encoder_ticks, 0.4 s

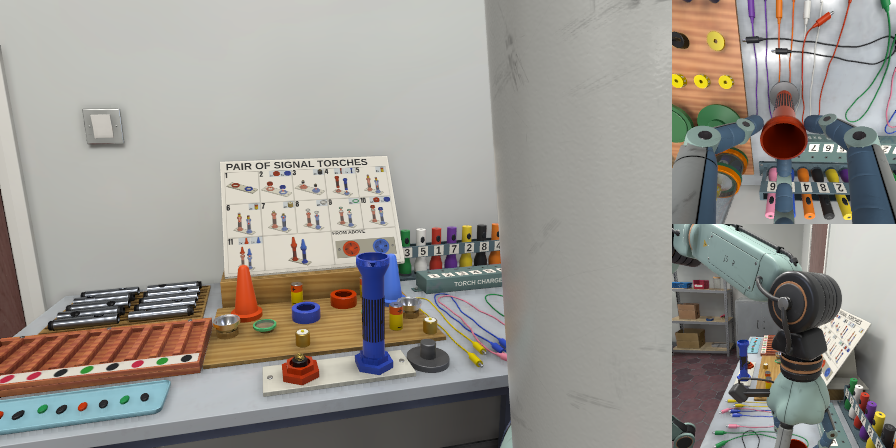R joints 54 60 48 7 67 -102, 385 -553 173, 0 0 -100, 70 71 0, 50, tips 0 -34 147, 29 17 147, -29 17 147. Torso joints 272. Base. Camera -134 303 351, 88 -43 -19, -45 -89 -3
2660,2736,2588,2126,2813,892,50,0,-34,147,29,17,147,-29,17,147,272,0,0,2048

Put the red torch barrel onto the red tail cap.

2660,2736,2589,2126,2813,892,29,0,-16,141,8,5,138,-8,5,138,272,0,0,2048
